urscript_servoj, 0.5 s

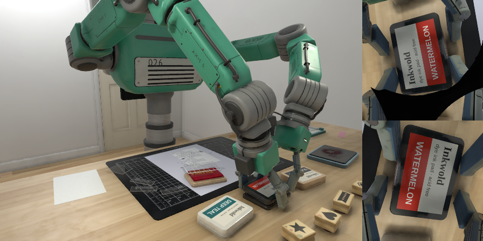R joints 115 -9 12 74 21 -40 -97, 589 -68 767, -3 34 -94, 100 7 0, 83. L joints 98 9 57 73 -51 -40 -43, 586 -23 783, 3 -47 -88, -100 -6 0, 66. Torso joints 231. Base. Camera 869 -476 1042, -80 55 -23, 56 83 0
servoj([2.0069, -0.1618, 0.2012, 1.2868, 0.3606, -0.6904, -1.6854]) # right
rq_move(72) # right
servoj([1.7184, 0.1519, 1.0011, 1.2682, -0.8824, -0.6994, -0.7427]) # left
rq_move(110) # left
set_torso([0.231])
set_base([0.000, 0.000, 0.0000])

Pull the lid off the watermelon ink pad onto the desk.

servoj([2.1246, -0.1170, 0.2024, 1.3439, 0.3398, -0.7612, -1.6786]) # right
servoj([1.8061, 0.2748, 1.0228, 1.3813, -0.8819, -0.7590, -0.7444]) # left
rq_move(143) # left
set_torso([0.233])
